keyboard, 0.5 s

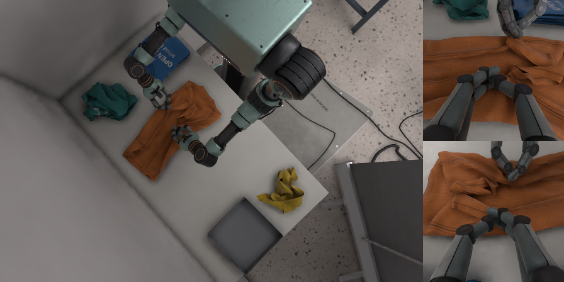R -187 1274 288, 42 79 -45, -70 -3 -71, 0, tips 0 4 143, 12 -3 144, -12 7 148. L -148 1290 186, -55 63 55, 70 0 71, 0, tips 0 -2 142, 12 2 145, -12 3 144. Base. Camera 1322, 0 99 10, 100 0 0

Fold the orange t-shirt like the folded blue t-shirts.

L> f3 thumb 0 39 17 index 0 -33 12 middle 0 -34 12
